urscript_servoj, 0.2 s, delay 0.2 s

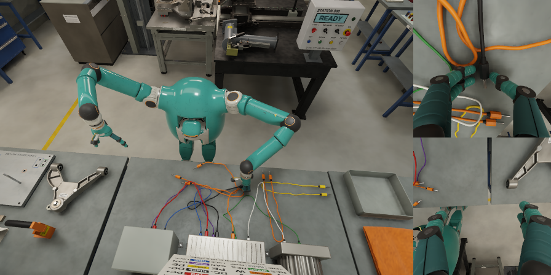R joints 4 127 21 107 -52 90 -63, 345 -380 1145, -1 -1 -100, 0 -100 1, 126, tips 0 -75 146, 12 74 147, -12 74 147. L joints 94 81 -107 118 -97 62 -111, 379 333 839, -2 10 -99, -98 -20 0, 24, tips 0 22 146, 12 -19 147, -12 -20 146. Torso joints 473. Base. Camera 879 150 1972, -59 -5 -80, -8 100 0
servoj([0.0709, 2.2136, 0.3621, 1.8711, -0.9094, 1.5698, -1.0961]) # right
rq_move(0) # right
set_thumb([0.000, -0.075, 0.146]) # right
set_index([0.012, 0.074, 0.147]) # right
set_middle([-0.012, 0.074, 0.147]) # right
servoj([1.6363, 1.4082, -1.8714, 2.0592, -1.6873, 1.0851, -1.9341]) # left
rq_move(206) # left
set_thumb([0.000, 0.022, 0.146]) # left
set_index([0.012, -0.019, 0.147]) # left
set_middle([-0.012, -0.020, 0.146]) # left
set_torso([0.473])
set_base([0.000, 0.000, 0.0000])

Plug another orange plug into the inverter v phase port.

servoj([0.0730, 2.2134, 0.3625, 1.8706, -0.9093, 1.5712, -1.0957]) # right
servoj([1.6303, 1.3994, -1.8724, 2.0513, -1.6866, 1.0810, -1.9380]) # left
rq_move(230) # left
set_thumb([0.000, 0.015, 0.146]) # left
set_index([0.012, -0.013, 0.147]) # left
set_middle([-0.012, -0.015, 0.146]) # left
